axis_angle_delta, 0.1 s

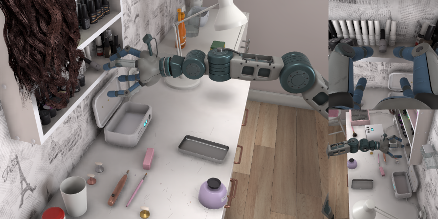R 680 640 1069, 65 73 -21, 43 -58 -69, 95, tips 0 -41 158, 41 0 157, 0 73 160, -73 0 160. Camera -322 1008 1612, 74 -40 -54, -48 -88 1

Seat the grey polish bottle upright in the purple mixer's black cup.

position: 0.9 0.9 -0.1; gripper: 10.3; thumb: 0.0 0.0 0.0; index: 0.0 0.0 0.0; middle: 0.0 0.9 -0.2; ring: -0.9 0.0 -0.2
